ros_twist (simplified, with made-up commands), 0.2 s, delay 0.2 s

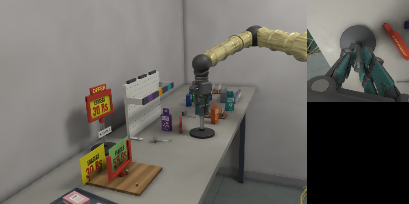R 572 -320 119, 0 0 -100, 62 -78 0, 17. Base. Camera 547 1018 539, 18 -95 -26, -98 -18 -6

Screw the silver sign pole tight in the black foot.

twist: {linear: {x: -0.003, y: -0.004, z: -0.005}, angular: {x: 0.00, y: 0.00, z: -1.93}}
gripper: {position: 0.000}
cmd_vel: {linear: {x: 0.000, y: 0.000}, angular: {z: 0.00}}
